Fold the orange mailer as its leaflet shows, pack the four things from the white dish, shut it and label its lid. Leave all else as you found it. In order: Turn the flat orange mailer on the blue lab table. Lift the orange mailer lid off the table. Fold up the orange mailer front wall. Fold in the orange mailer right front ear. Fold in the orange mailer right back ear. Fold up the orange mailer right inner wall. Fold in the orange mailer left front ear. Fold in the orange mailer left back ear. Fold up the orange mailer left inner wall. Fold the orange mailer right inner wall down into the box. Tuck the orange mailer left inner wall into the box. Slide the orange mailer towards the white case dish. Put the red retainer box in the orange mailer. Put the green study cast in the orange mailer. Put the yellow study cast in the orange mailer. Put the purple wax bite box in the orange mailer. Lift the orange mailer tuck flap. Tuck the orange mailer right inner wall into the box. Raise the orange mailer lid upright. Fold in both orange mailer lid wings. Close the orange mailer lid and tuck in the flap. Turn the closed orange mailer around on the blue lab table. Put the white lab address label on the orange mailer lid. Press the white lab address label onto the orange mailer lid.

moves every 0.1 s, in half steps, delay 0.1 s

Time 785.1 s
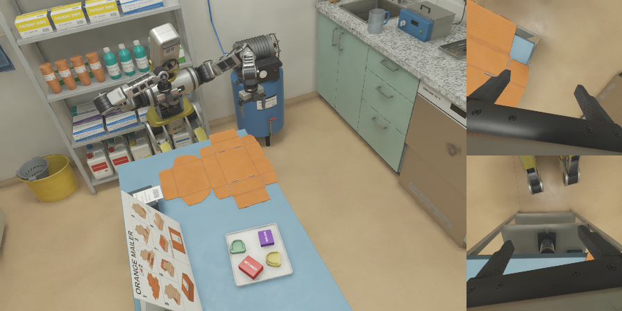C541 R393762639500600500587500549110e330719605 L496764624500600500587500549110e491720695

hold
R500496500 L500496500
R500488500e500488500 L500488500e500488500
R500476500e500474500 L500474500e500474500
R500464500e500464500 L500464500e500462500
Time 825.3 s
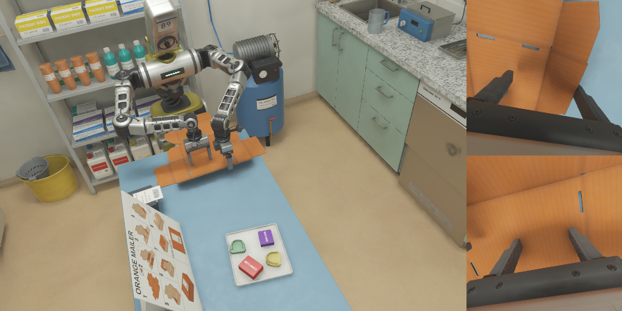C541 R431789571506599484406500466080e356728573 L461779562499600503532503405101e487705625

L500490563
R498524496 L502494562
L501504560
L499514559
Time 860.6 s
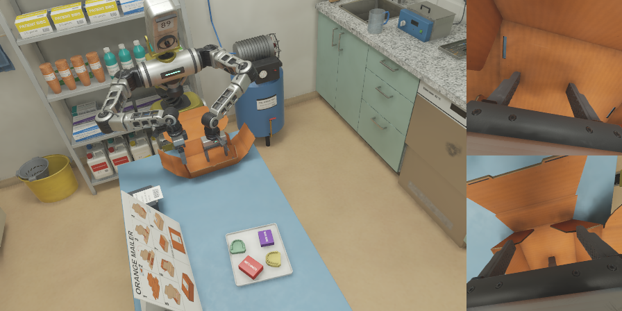C541 R412770564500600501467499594105e340720571 L449790576500600500406500467080e493711628

hold
R501518497501500502473
R503522496
R503522496
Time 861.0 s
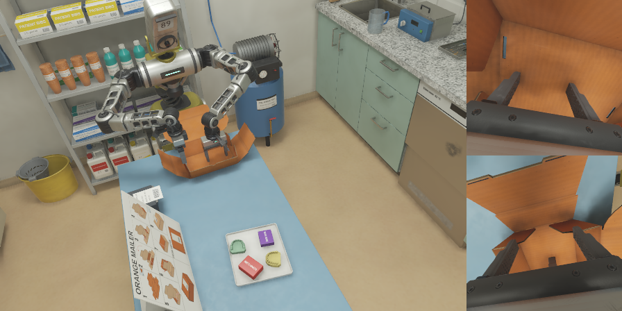C541 R412771564499600501467499594077e341721571 L449790576500600500406500467080e493711628

hold
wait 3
R504520498500500500475
R504524498
R504526498
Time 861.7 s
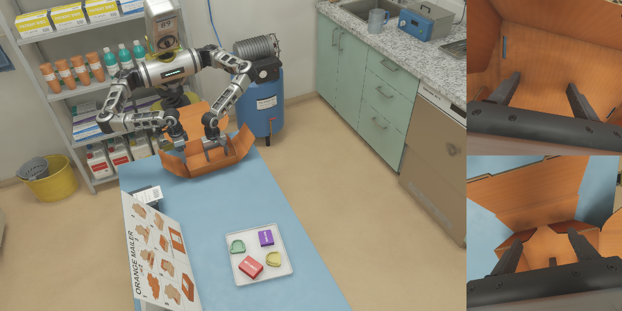C541 R412771564500600501467499594076e341721571 L449790576500600500406500467080e493711628

hold
hold
hold
hold
R501526497500500500478
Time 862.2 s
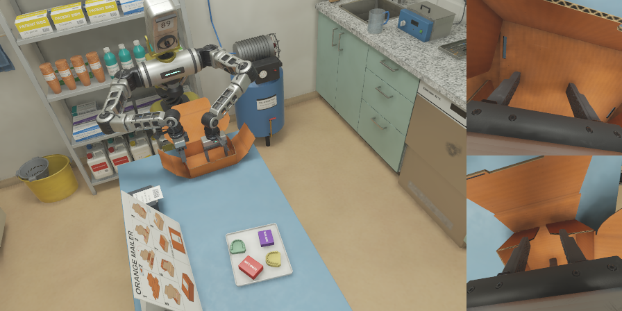C541 R413772564500600500467499594051e341722571 L449790576500600500406500467080e493711628

R504534498
R502528499500500500500
hold
hold
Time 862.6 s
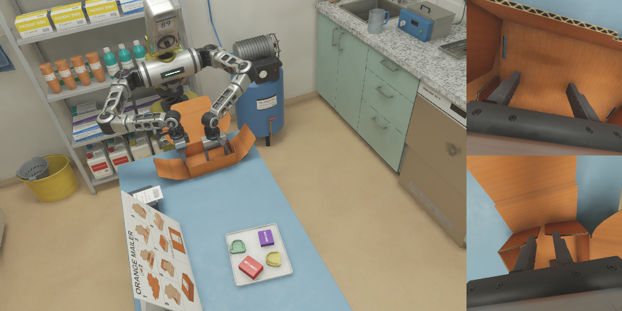C541 R413774564500600500467500594028e341722572 L449790576500600500406500467080e493711628

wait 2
L498476501501500502460
L503426501
L517390494496498509500
R500522496 L532392497494500519500
